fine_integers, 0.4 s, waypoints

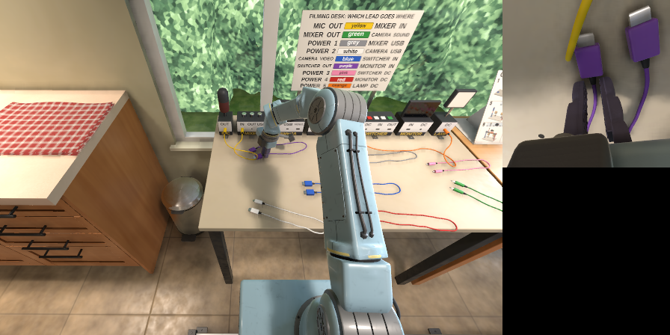R 663 125 816, -6 13 -99, 91 41 0, 14. Base. Head 0 49. Camera 18 185 1469, 66 0 -75, 0 -100 0
66336,12509,81627,-16399,-25326,-1154,1400,0,0,0,14,8516

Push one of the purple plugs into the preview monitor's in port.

66473,12781,83315,-15989,-25294,-1283,2000,0,0,0,-6,8513
